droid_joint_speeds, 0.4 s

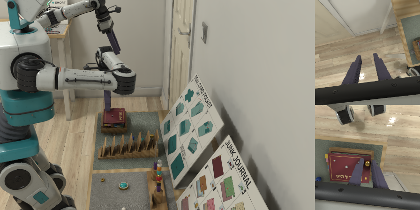R joints 82 18 -90 105 -97 90 -70, 381 -19 63, 0 0 -100, 39 92 0, 23. L joints 86 53 -65 103 -96 94 23, 527 238 229, 31 -14 -94, -42 -91 0, 36. Torso joints 340. Base. Camera -60 -1413 865, 39 79 -48, 90 -43 2

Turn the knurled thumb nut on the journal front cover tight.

[0.07, 0.00, -0.07, 0.00, 0.05, -0.06, -2.10, 0.82, 0.00, 0.00, 0.00, 0.00, 0.00, 0.00, 0.00, 0.72, 0.000, 0.000, 0.000, 0.000]
